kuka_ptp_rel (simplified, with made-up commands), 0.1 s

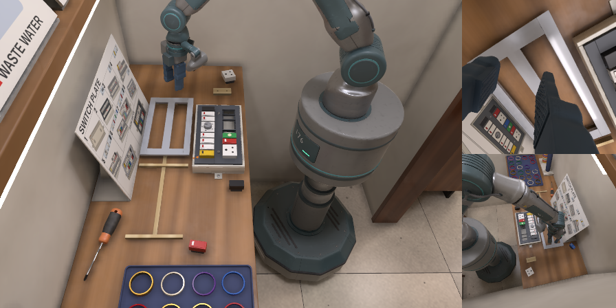R joints 34 35 101 4 42 -55, 509 -307 972, 6 1 -100, -32 95 -1, 41. Torso joints 226. Base. Camera 766 616 1731, -30 -57 -76, -91 42 4

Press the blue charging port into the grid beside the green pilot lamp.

PTP_REL {A1 1.41, A2 2.04, A3 -3.93, A4 0.15, A5 1.71, A6 -7.96}
GRIP(36.7)
